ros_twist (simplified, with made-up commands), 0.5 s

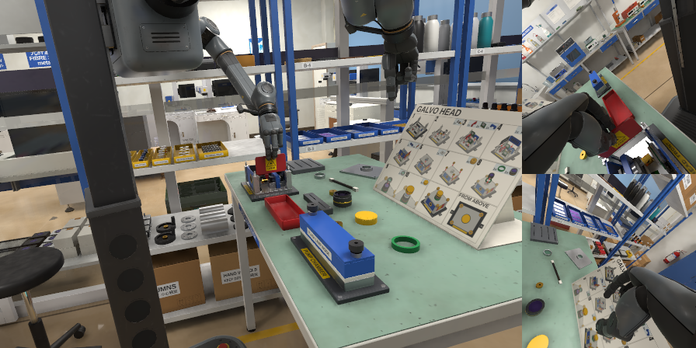R 538 -299 321, -1 -1 -100, 90 43 -1, 23, tips 17 19 124, 26 73 125, 6 44 75, -13 40 67. L 375 53 141, -2 -3 -100, 30 95 -4, 0, tips 16 -40 123, 24 -54 124, 6 -54 124, -13 -42 57. Base. Camera -133 -853 377, 44 85 -28, 87 -48 -8

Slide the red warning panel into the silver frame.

right_twist: {linear: {x: 0.000, y: 0.000, z: 0.000}, angular: {x: 0.00, y: 0.00, z: 0.00}}
right_gripper: {position: 0.023}
right_thumb: {thumb_x: 0.000, thumb_y: 0.000, thumb_z: 0.000}
right_index: {index_x: 0.000, index_y: 0.000, index_z: 0.000}
right_middle: {middle_x: 0.000, middle_y: 0.000, middle_z: 0.000}
right_ring: {ring_x: 0.000, ring_y: 0.000, ring_z: 0.000}
left_twist: {linear: {x: 0.000, y: 0.000, z: -0.007}, angular: {x: 0.00, y: 0.00, z: 0.00}}
left_gripper: {position: 0.000}
left_thumb: {thumb_x: 0.000, thumb_y: 0.000, thumb_z: 0.000}
left_index: {index_x: 0.000, index_y: 0.000, index_z: 0.000}
left_middle: {middle_x: 0.000, middle_y: 0.000, middle_z: 0.000}
left_ring: {ring_x: 0.000, ring_y: 0.000, ring_z: 0.000}
cmd_vel: {linear: {x: 0.000, y: 0.000}, angular: {z: 0.000}}
